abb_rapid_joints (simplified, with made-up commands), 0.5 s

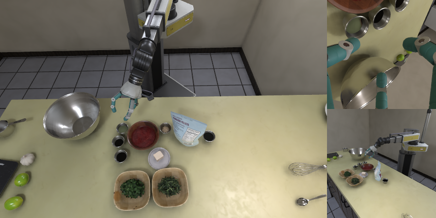R joints 54 90 65 -23 -51 39, 427 -652 145, 12 -69 -72, 4 -72 70, 68, tips 0 -42 147, 36 21 146, -36 21 146. Torso joints 752. Camera 855 -802 787, -41 38 -83, 71 71 -2
MoveAbsJ [54.2,90.2,64.7,-23.1,-51.2,38.9], v10, fine, tool0;
g_MoveTo 68.1;
Set_thumb [0.0,-42.2,146.8];
Set_index [36.3,21.1,146.5];
Set_middle [-36.3,21.1,146.5];
Set_torso [751.7];

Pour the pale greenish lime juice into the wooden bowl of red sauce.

Set_thumb [0.0,-41.3,146.4];
Set_index [36.1,21.1,146.6];
Set_middle [-36.1,21.1,146.6];
Set_torso [703.6];
